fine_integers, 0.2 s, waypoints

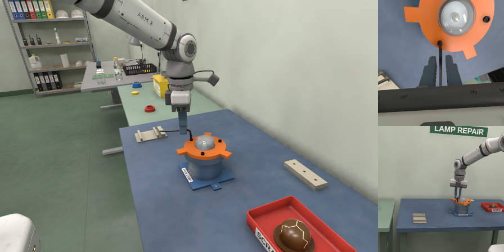R 574 249 135, -1 0 -100, -40 -91 0, 15. Camera 385 -311 419, 31 85 -42, 93 -36 -4
57408,24903,13498,-30727,6481,139,1479

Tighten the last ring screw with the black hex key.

56168,25440,13472,-30731,6460,126,1478
